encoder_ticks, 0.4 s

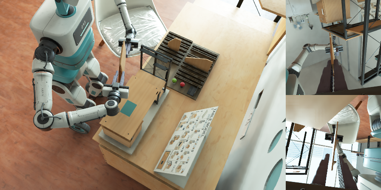R joints 62 66 -71 104 150 -65 -86, 381 -111 309, -20 93 -31, -98 -21 0, 22. L joints 21 59 -71 100 12 59 28, 339 84 217, 19 -93 31, 98 21 1, 4. Torso joints 380. Base. Camera 693 -792 1457, -12 46 -88, 95 31 3
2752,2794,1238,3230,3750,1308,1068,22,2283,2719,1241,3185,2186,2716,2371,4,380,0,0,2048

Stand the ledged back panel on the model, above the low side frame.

2740,2772,1235,3257,3727,1354,1079,22,2283,2720,1241,3185,2186,2716,2371,0,380,0,0,2048
